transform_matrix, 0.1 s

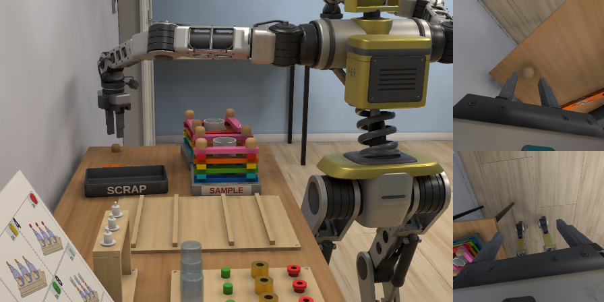R 402 -31 243, 0 0 -100, 0 -100 0, 110. L 379 637 52, 0 0 -100, -87 -50 0, 42. Base. Camera -1422 656 509, 94 -19 -28, -19 -98 1
right matrix: 1.000 0.000 0.000 0.402 0.000 -1.000 0.000 -0.031 0.000 0.000 -1.000 0.243; gripper: 0.110
left matrix: 0.498 -0.867 -0.003 0.379 -0.867 -0.498 -0.002 0.637 0.000 0.003 -1.000 0.052; gripper: 0.042
base: 0.000 0.000 0.000

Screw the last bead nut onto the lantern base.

left matrix: 0.497 -0.868 -0.001 0.379 -0.868 -0.497 0.000 0.638 0.000 0.001 -1.000 0.048
